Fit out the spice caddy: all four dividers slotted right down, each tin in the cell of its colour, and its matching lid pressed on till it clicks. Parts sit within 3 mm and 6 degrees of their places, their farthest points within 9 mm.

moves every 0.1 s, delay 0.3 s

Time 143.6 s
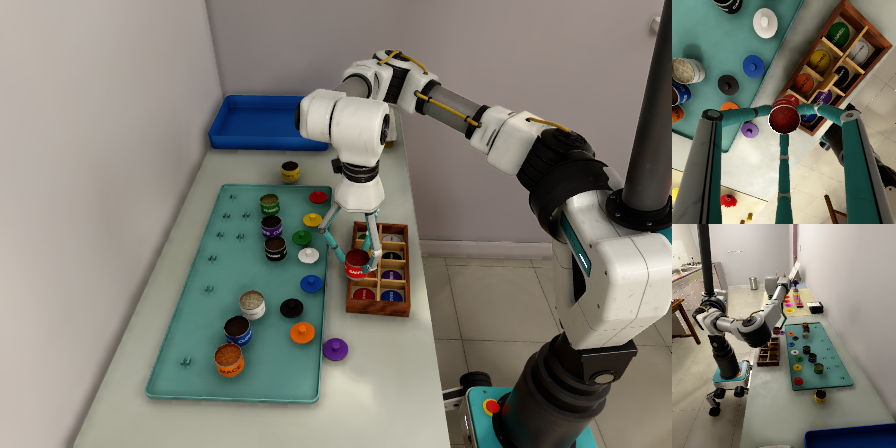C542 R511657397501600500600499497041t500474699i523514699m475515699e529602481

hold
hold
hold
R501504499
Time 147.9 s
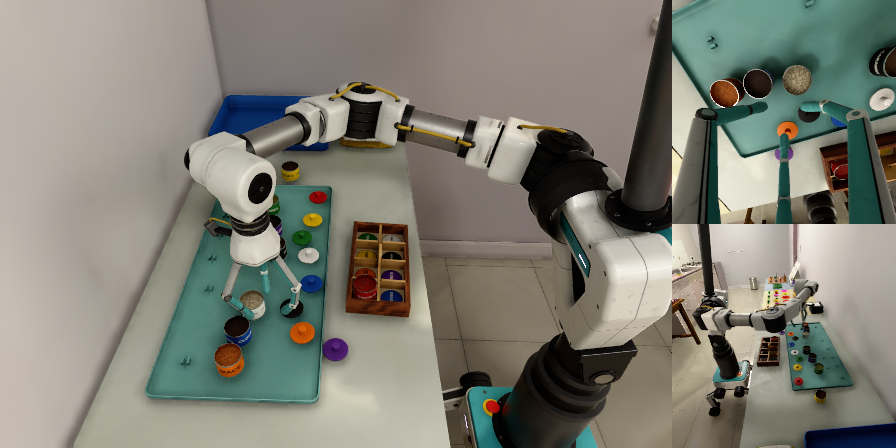C542 R467668377502600500577498563058t500465700i531518700m469518699e512607453

R490507495
hold
hold
hold
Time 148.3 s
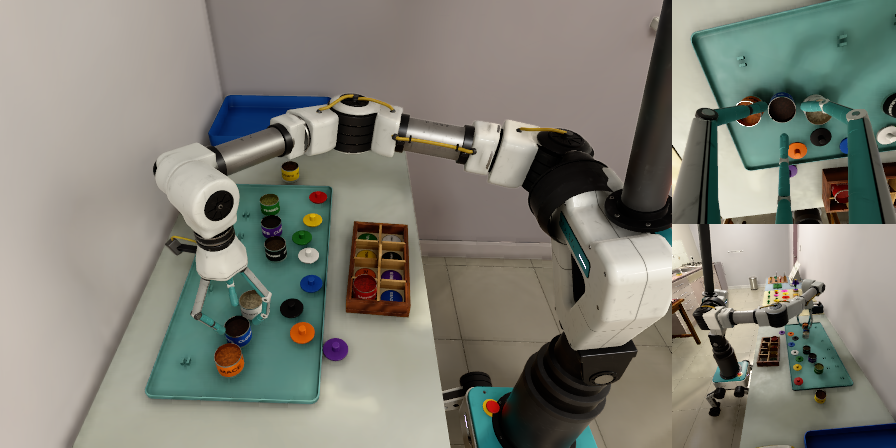C542 R453671371501600500567499575058t500465700i531518700m469518699e508607441

hold
R501503499t500499500i501500500m499500501
R501506499
R501511499m499500500
R501513499t500499500
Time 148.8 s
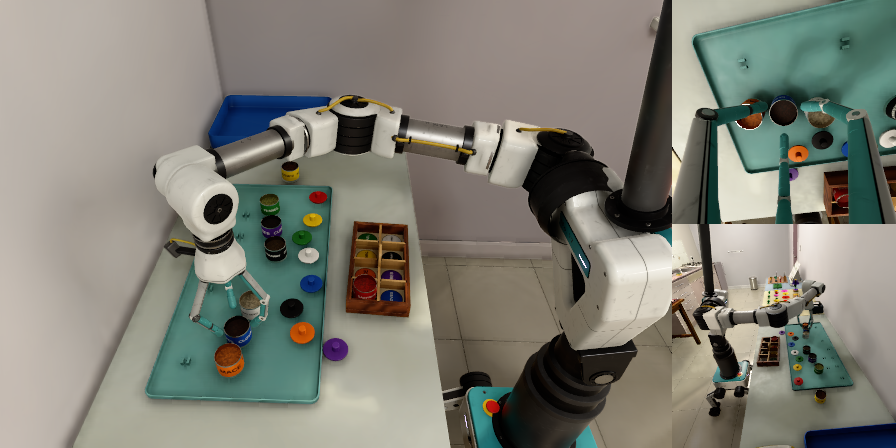C542 R453672371500600500566500575058t500465700i531518700m469518699e508608441

R501512499
R501510499
hold
hold
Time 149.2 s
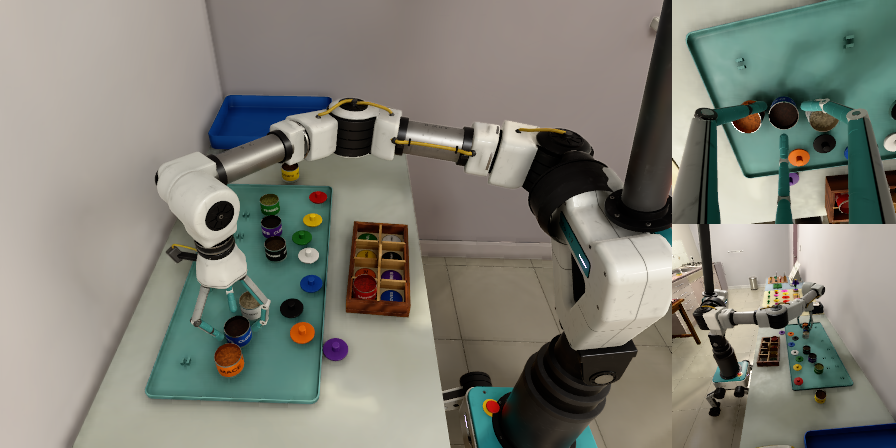C542 R453675371500600500566500575060t500463700i532518700m468518699e508610441

R501500499499500500500
hold
hold
hold
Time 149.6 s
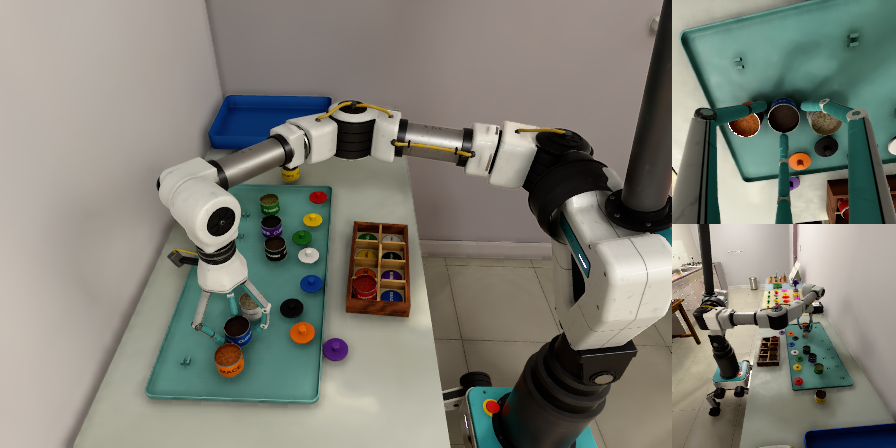C542 R453677371500600500566500575060t500463700i532518700m468518699e508611441

Rt500505500i495498500m504498500
hold
Rt500506500i496498500m504498500
Rt500506500i496497500m504498500
Rt500506500i496497500m504497500
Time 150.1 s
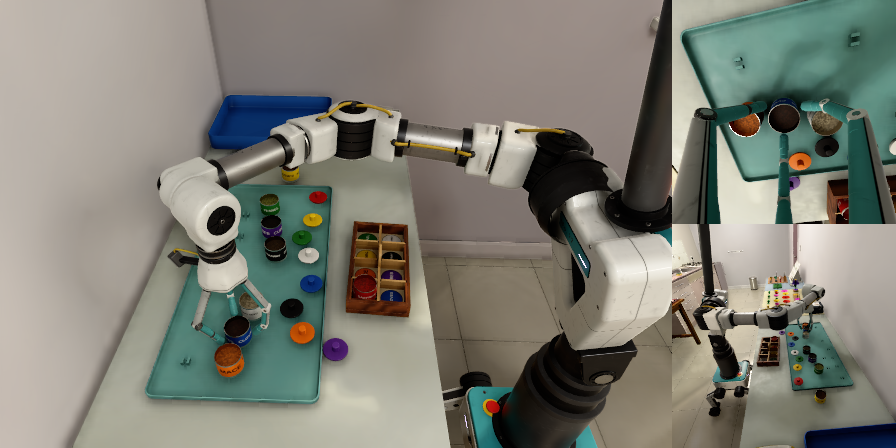C542 R453677371500600499566500575059t500464700i531518700m469518699e508611441

Rt500506500i496497500m504497500
Rt500501500i499499500m501500500
Rt500508497i490494497m510495497
Rt500515495i481489494m519489494
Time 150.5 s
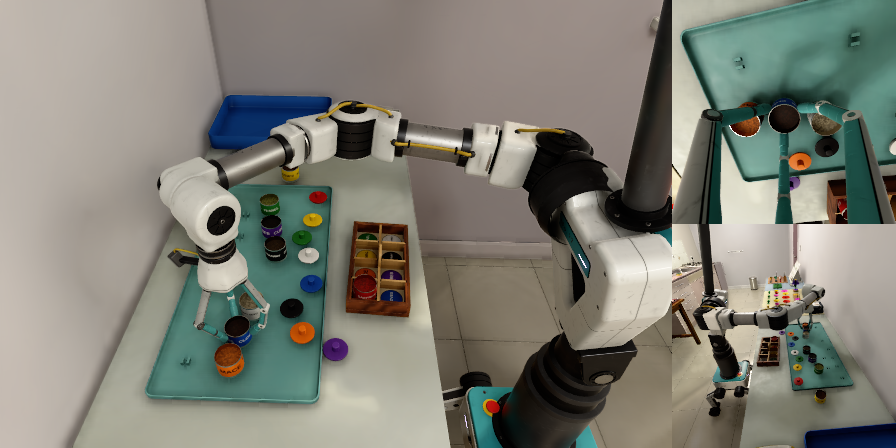C542 R453677371500600499566500575045t500472700i525515700m474515700e508611441

Rt500521493i474485490m525485491
R501496499t500519495
R502491499t500518495
R504480500
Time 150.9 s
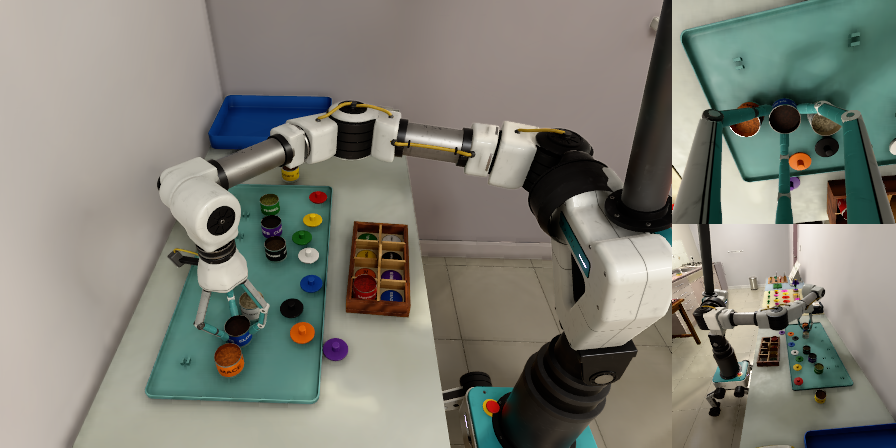C542 R453678371500600499566500575042t500474699i524514699m476515699e508611441

R508466501i476485491
R517455504
R529450508
R543455512501500500500
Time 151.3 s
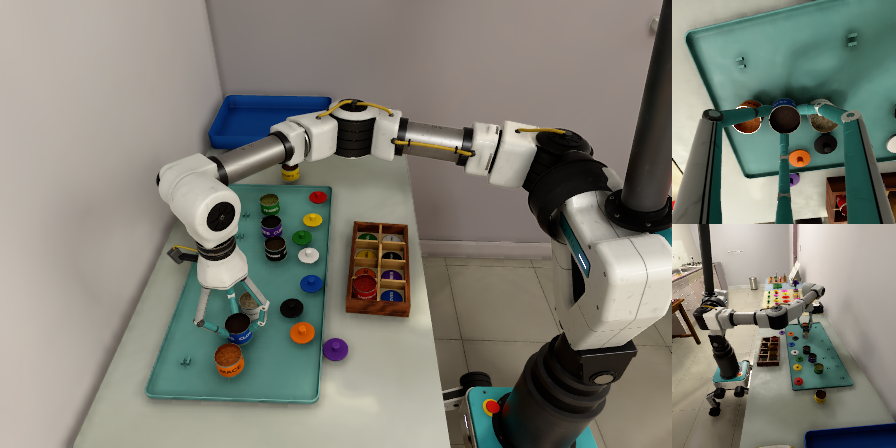C542 R453674371500600499566500575041t500475699i524515699m475515699e508610441

R554465516
R562476518
R566486519501500499500
R567493519e518499539
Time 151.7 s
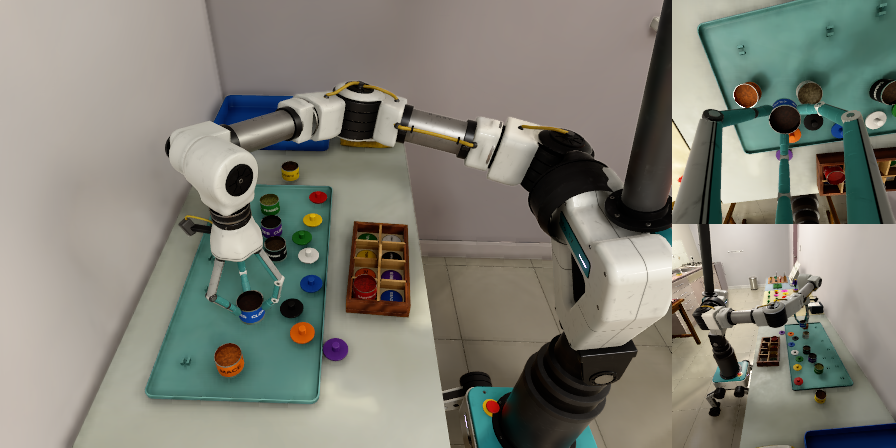C542 R462660374500600500567501575041t500475699i524515699m475515699e510604447

R568496519e519500537
R568498519e519501535
R569499519501500498500e519503533
R569499519e519502530
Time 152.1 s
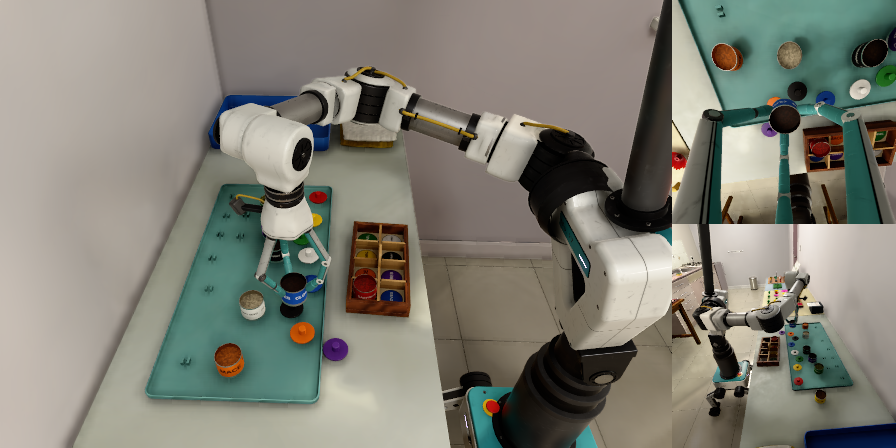C542 R482655380499600500566500575041t500475699i524515699m475515699e515602459

R568499520e520502530
R567500519e520502528
R565502519e520503527
R557505516e517505521
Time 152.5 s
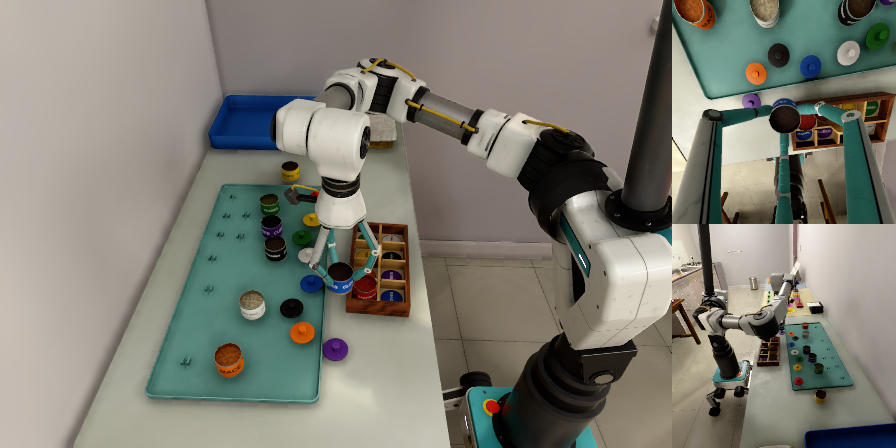C542 R504655387500600501566500575041t500475699i524515699m475515699e521601470

R545509512e514506518
R529510507
R515509503
R507506501
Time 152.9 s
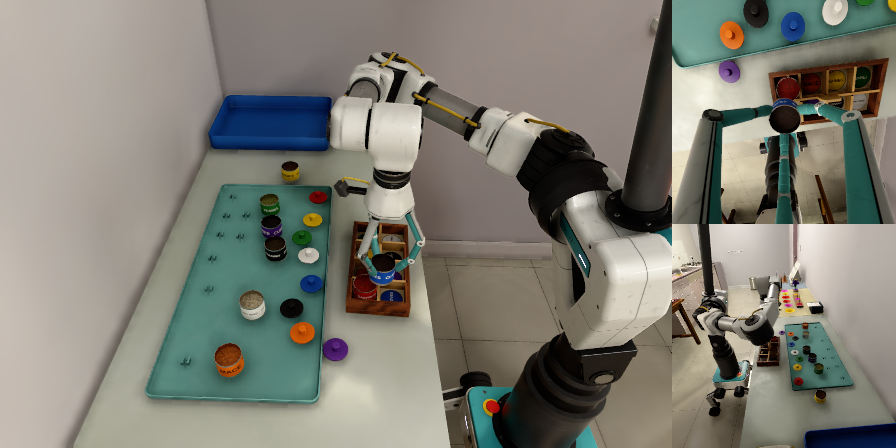C542 R524656393500600501566499575041t500475699i524515699m475515699e527601478

hold
hold
hold
hold
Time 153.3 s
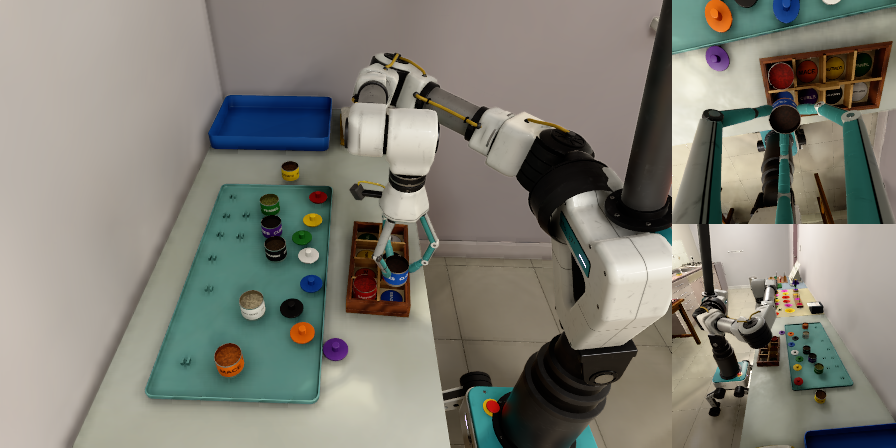C542 R529659395501600501566499575041t500475699i524515699m475515699e529603481

R500503498i475485491m525486491
R500510498
R500521498
R501531498501499500500
R501535499
R501532499
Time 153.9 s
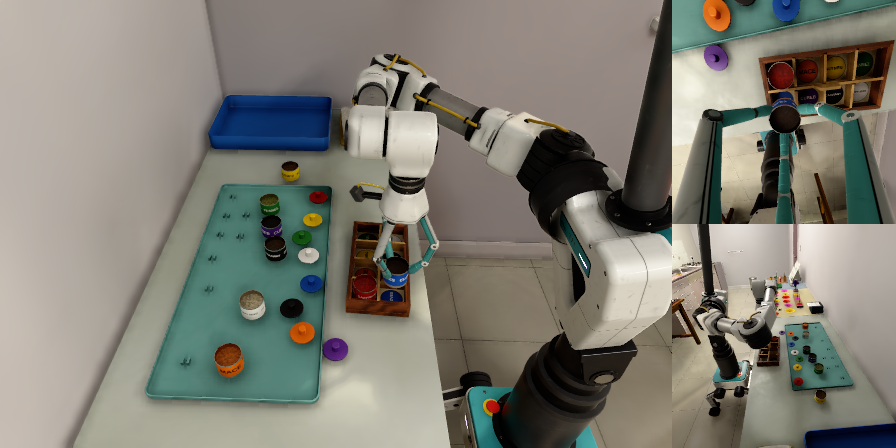C542 R529661395501600501566499575041t500475699i524515699m476515699e529604481

R501525499500500500500
R501517499
R501509499
hold
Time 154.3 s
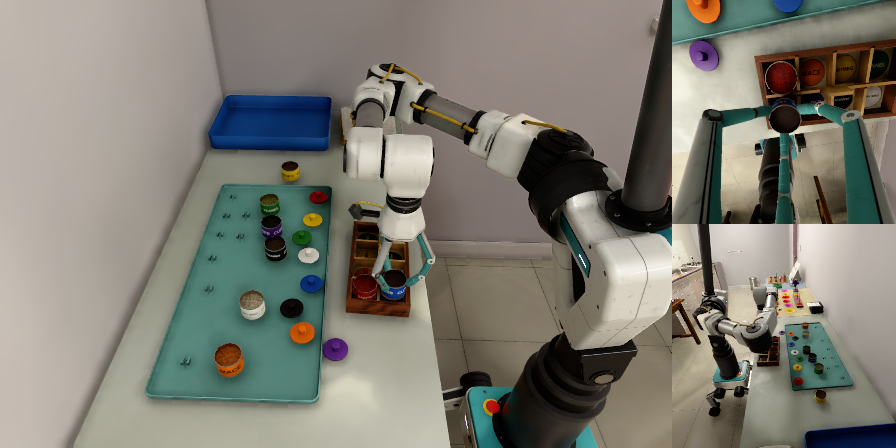C542 R529671395501600502566498575041t500475699i524514699m476515699e528609481

hold
hold
Rt500513497i481489494m519489494
Rt500504499i493496498m507496498
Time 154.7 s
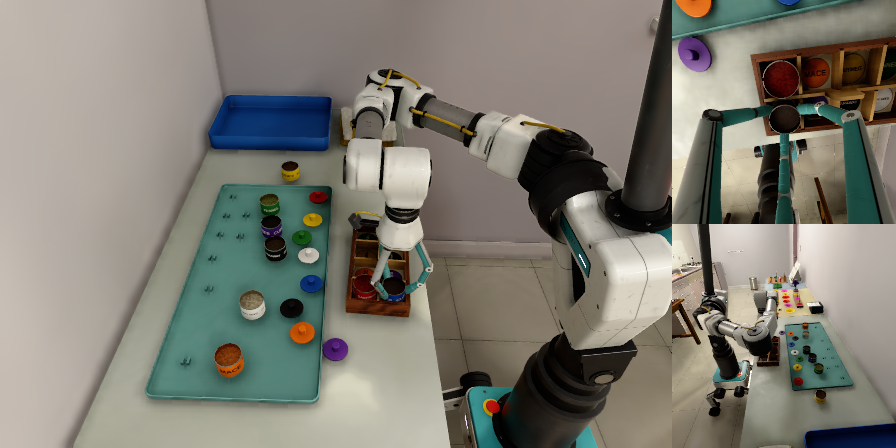C542 R529676395501600502566498575041t500475699i524515699m476515699e528612481

Rt500499500i501500500m499500500
Rt500499500i501501500m499501500
Rt500498500i501501500m499501500
Rt500498500i501501500m498501500
Rt500493500i505502500m495503500
Rt500493500i505502500m495502500
Rm497501500
hold
R501498499
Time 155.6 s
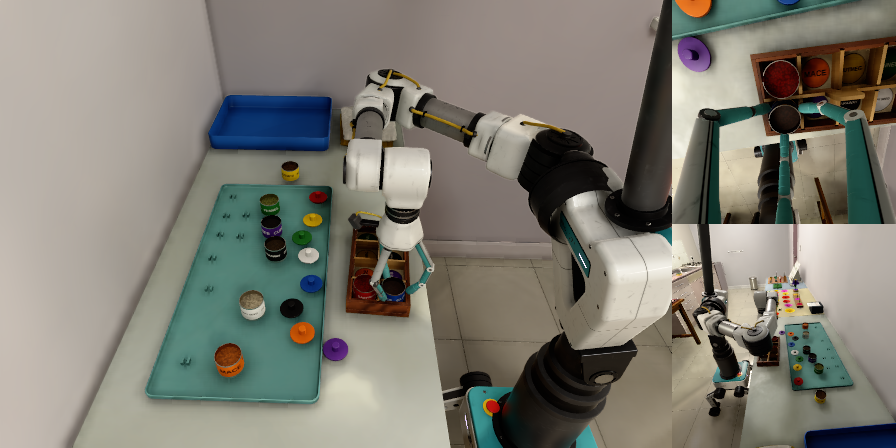C542 R529676395501600501566498575053t500468699i528517699m471518699e528612481

R501493499
R500487498
R494480495e500489499
R485477491
R469480484
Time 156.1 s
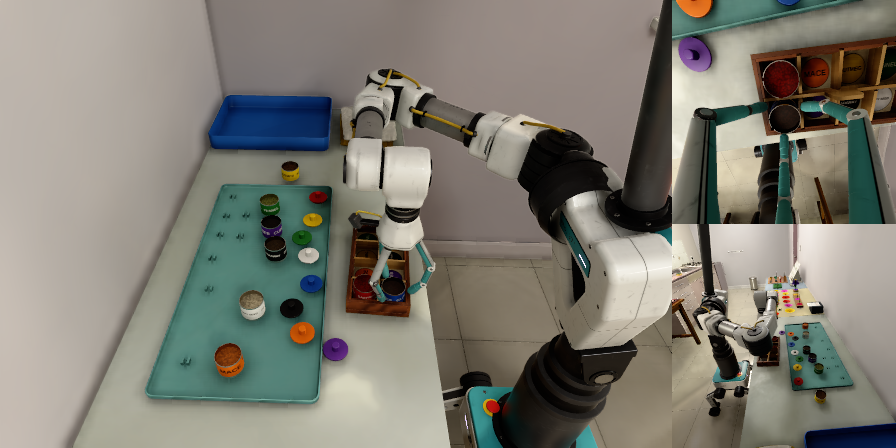C542 R529675395501600501566498575058t500465699i531518699m469518699e528612481

R456486477
R445493471
R440496469
R438498468
